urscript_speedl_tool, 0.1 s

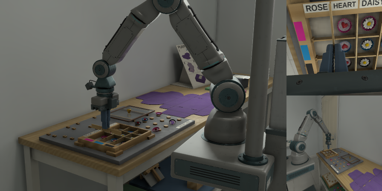R -143 483 1412, 0 100 0, 57 0 82, 2. Base. Camera 1374, 0 25 97, 100 0 0

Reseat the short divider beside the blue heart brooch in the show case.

speedl(in_tool([-0.058, 0.001, 0.000, 0.04, 0.00, 0.00]), a=5)
rq_move(246)
set_base([0.000, 0.000, 0.00])
